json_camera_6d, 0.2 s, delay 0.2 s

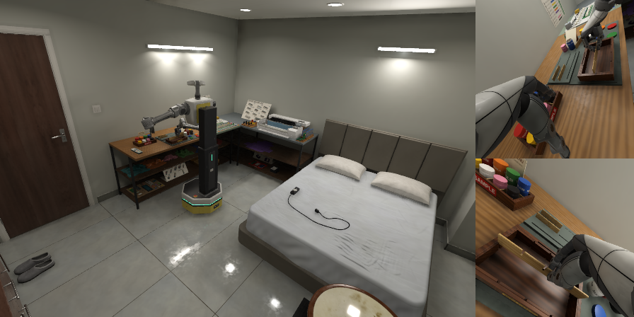R -808 -309 3087, 0 92 39, -80 -24 55, 0, tips 17 43 134, 24 59 133, 7 58 132, -11 43 72. L -1048 -299 2803, -5 90 43, 9 43 -90, 104, tips 9 10 133, 25 -112 135, 6 -113 135, -11 -113 131. Base. Camera 1179, 5 -90 -43
{"right": {"position": [-0.808, -0.309, 3.087], "rotation": [-0.602, 0.314, -0.734, -0.798, -0.238, 0.553], "gripper": 0.000, "thumb": [0.017, 0.043, 0.134], "index": [0.024, 0.059, 0.133], "middle": [0.007, 0.058, 0.132], "ring": [-0.011, 0.043, 0.072]}, "left": {"position": [-1.048, -0.299, 2.803], "rotation": [0.995, 0.009, 0.102, 0.088, 0.433, -0.897], "gripper": 0.104, "thumb": [0.009, 0.010, 0.133], "index": [0.025, -0.112, 0.135], "middle": [0.006, -0.113, 0.135], "ring": [-0.011, -0.113, 0.131]}, "base": [0.000, 0.000, 0.000]}

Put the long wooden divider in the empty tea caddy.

{"right": {"position": [-0.808, -0.307, 3.087], "rotation": [-0.603, 0.299, -0.740, -0.798, -0.239, 0.554], "gripper": 0.000, "thumb": [0.021, 0.064, 0.126], "index": [0.023, 0.049, 0.130], "middle": [0.005, 0.050, 0.127], "ring": [-0.011, 0.044, 0.071]}, "left": {"position": [-1.048, -0.299, 2.803], "rotation": [0.995, 0.009, 0.102, 0.088, 0.434, -0.897], "gripper": 0.104, "thumb": [0.009, 0.010, 0.133], "index": [0.025, -0.112, 0.135], "middle": [0.007, -0.113, 0.135], "ring": [-0.011, -0.113, 0.131]}, "base": [0.000, 0.000, 0.000]}
